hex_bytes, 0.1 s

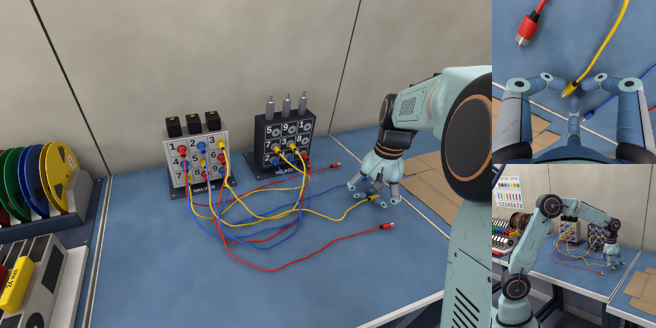R 336 477 463, 5 100 1, -48 2 87, 27, tips 0 -22 133, 19 10 132, -18 11 132. Base. Head -18 38. Camera 488, 0 62 79, 100 0 0

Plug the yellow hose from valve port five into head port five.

7FD7FE82D800800800CF4800800800800800800800800800800800800800800
